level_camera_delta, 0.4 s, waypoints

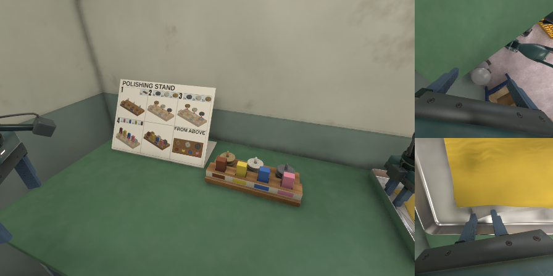R 563 454 397, 1 100 0, -11 0 -99, 32. L -330 273 221, 0 100 -1, 33 -1 -94, 109. Base. Head -6 31. Camera 472, 0 52 85, 100 0 0

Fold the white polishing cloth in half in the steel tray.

R500504500500500500496 L500500500 E500500
